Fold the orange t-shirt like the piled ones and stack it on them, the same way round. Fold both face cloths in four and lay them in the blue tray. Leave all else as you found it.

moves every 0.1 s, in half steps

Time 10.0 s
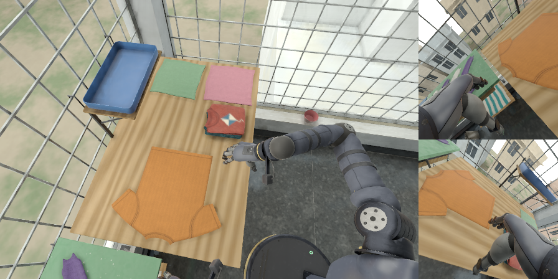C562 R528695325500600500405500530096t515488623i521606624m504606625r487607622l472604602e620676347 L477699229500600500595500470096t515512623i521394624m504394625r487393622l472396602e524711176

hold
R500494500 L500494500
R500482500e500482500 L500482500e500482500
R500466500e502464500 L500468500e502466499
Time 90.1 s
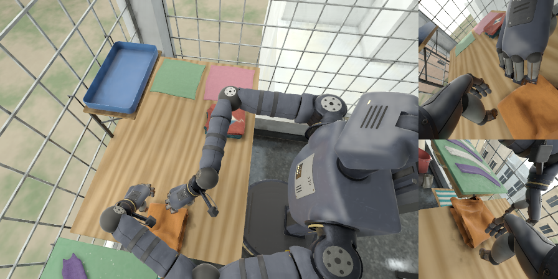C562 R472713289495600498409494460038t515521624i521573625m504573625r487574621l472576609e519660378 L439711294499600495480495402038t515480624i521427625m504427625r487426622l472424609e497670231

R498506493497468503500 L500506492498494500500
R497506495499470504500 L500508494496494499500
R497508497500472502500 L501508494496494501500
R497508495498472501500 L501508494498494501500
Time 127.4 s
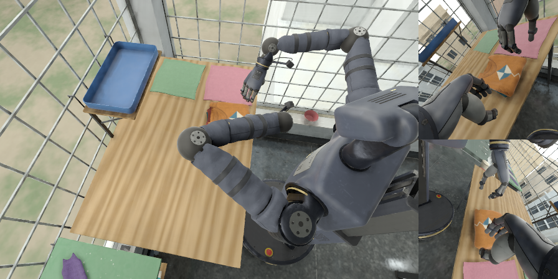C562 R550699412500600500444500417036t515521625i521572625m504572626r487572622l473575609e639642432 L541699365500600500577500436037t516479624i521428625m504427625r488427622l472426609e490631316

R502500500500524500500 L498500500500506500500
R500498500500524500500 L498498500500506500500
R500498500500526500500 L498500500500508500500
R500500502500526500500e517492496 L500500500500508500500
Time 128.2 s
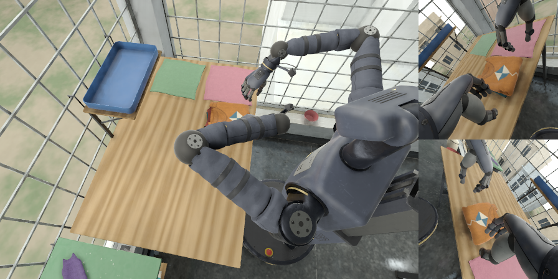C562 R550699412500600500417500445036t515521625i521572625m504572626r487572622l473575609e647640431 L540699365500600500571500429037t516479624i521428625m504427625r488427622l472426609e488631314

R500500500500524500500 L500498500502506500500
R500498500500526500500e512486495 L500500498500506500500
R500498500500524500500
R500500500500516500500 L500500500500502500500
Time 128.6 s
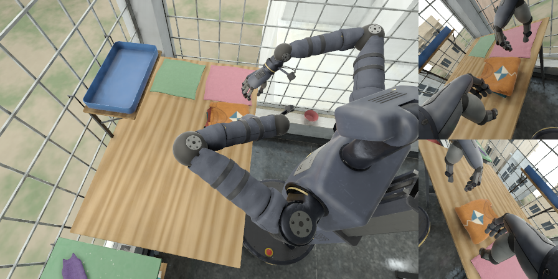C562 R550699412500600499408500461036t515521625i521572625m504572626r487572622l473575609e649638430 L540699365500600500568500427037t516479624i521428625m504427625r488427622l472426609e487631313

L500500500500502500500
hold
hold
hold
Re503518503
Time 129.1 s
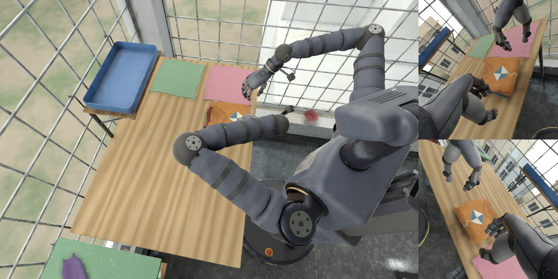C562 R550699412500600499408500462036t515521625i521572625m504572626r487572622l473575609e649637430 L540699365500600500568500426037t516479624i521428625m504427625r488427622l472426609e487631313

Re505540505
Re505548505
Re503548505
Re505544503
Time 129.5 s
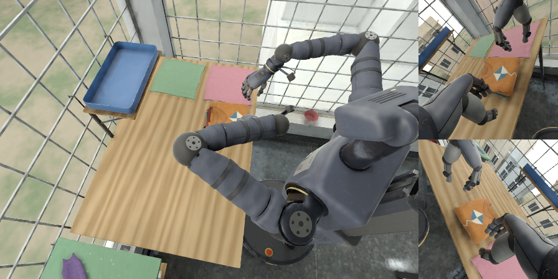C562 R550699412500600500408500461036t515521625i521572625m504572626r487572622l473575609e650647431 L540699365500600500568500426037t516479624i521428625m504427625r488427622l472426609e487631312

Re501542502
Re500546502 Le502500500
Re498546500
Re496546499
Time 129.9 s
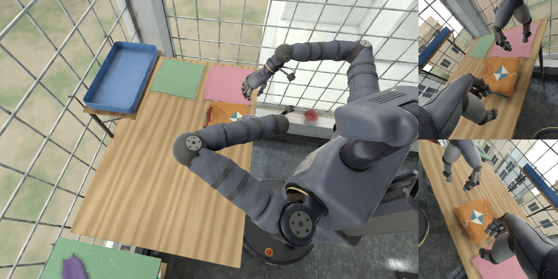C562 R550699412500600500408500462036t515521625i521572625m504572626r487572622l473575609e650656431 L540699365500600500568500426037t516479624i521428625m504427625r488427622l472426609e487631312

Re492548498
Re495548497
Re491548496
Re487548495
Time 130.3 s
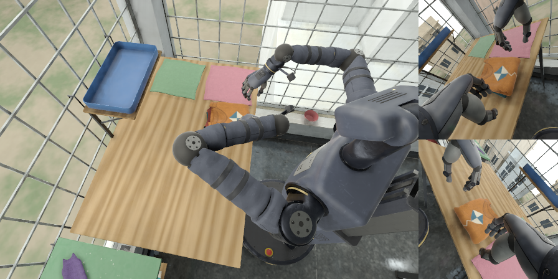C562 R550699412500600500408500462036t515521625i521572625m504572626r487572622l473575609e649667430 L540699365500600500568500426037t516479624i521428625m504427625r488427622l472426609e487630312

Re487552493
Re484556490
Re481560487
Re475560485
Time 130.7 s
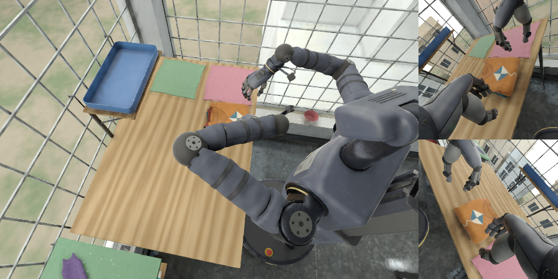C562 R550699412500600499408499462036t515521625i521572625m504572626r487572622l473575609e646679428 L540699365500600500568500426037t516479624i521428625m504427625r488427622l472426609e487630312

Re471562482
Re467564477
Re461566474
Re456564470
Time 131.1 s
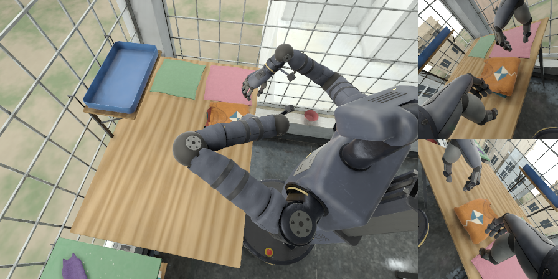C562 R550699412499600499408499462036t515521625i521572625m504572626r487572622l473575609e639693423 L540699365500600500568500426037t516479624i521428625m504427625r488427622l472426609e487630312

Re449562466
R500500500e447556464
Re465534477
hold
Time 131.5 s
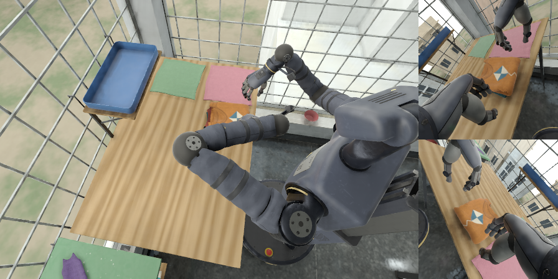C562 R550699412499600499408499462036t515521625i521572625m504572626r487572622l473575609e629704416 L540699365500600500568500426037t516479624i521428625m504427625r488427622l472426609e487631312

hold
hold
B500500496
R500500498 B500500489
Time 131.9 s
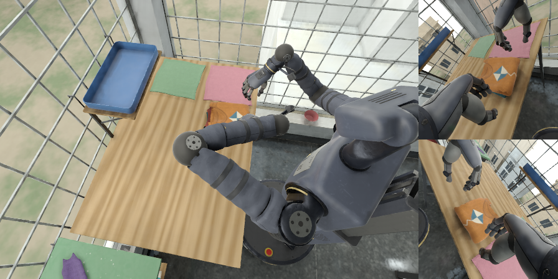C562 R551699412500600500407500462036t515521625i521572625m504572626r487572622l473575609e629704416 L541699365500600500567500426037t516479624i521428625m504427625r488427622l472426609e487631313

B500500479
R504500501 B500500469
B500500459
B500500451
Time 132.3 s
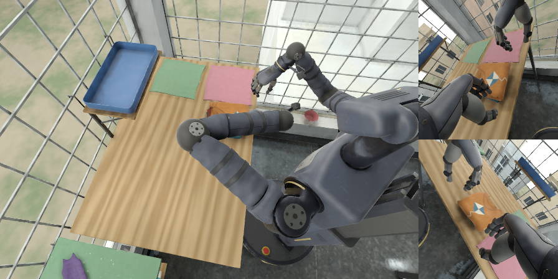C562 R563699417500600500404500472036t515521625i521572625m504572626r487572622l473575609e640704414 L548699372500600500559500419037t516479624i521428625m504427625r488427622l472426609e489631323

B500500443
R502500500 L502500500 B500500436
B500500431
B500500426
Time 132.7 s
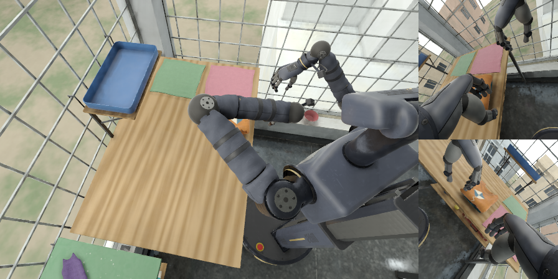C562 R588699423500600500400500491036t515521625i521572625m504572626r487572622l473575609e661704405 L564699381500600500542500409037t516479624i521428625m504427625r488427622l472426609e496631344

B500500423
B500500420
B500500419
B500500419
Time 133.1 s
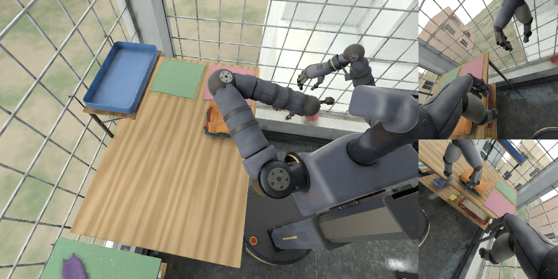C562 R619699424500600500401500515036t515521625i521572625m504572626r487572622l473575609e685704388 L585699389500600500519500402037t516479624i521428625m504427625r488427622l472426609e510631369

B500500421
B500500424
B500500428
B500500433
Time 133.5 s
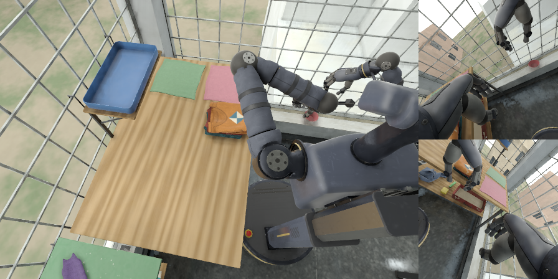C562 R646699417500600500407500537036t515521625i521572625m504572626r487572622l473575609e704704367 L606699391500600500497500400037t516479624i521428625m504427625r488427622l472426609e529631389

B500500439
B500500447
B500500455
B500500464
